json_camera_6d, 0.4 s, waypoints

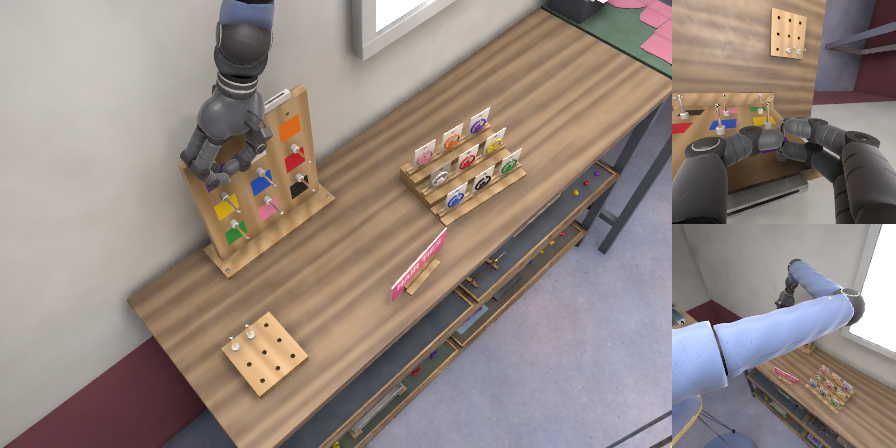R -194 -83 990, -25 68 69, -73 34 -60, 0, tips 0 -13 159, 15 9 160, -15 9 161. Base. Camera 1069, -5 -55 -83
{"arm": {"position": [-0.194, -0.083, 0.990], "rotation": [0.642, 0.650, -0.407, -0.725, 0.342, -0.598], "gripper": 0.000, "thumb": [0.000, -0.013, 0.159], "index": [0.015, 0.009, 0.160], "middle": [-0.015, 0.009, 0.161]}, "base": [0.000, 0.000, 0.000]}

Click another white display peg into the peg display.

{"arm": {"position": [-0.173, -0.084, 0.961], "rotation": [0.573, 0.670, -0.472, -0.762, 0.224, -0.607], "gripper": 0.015, "thumb": [0.000, -0.020, 0.159], "index": [0.015, 0.018, 0.160], "middle": [-0.015, 0.018, 0.161]}, "base": [0.000, 0.000, -0.001]}
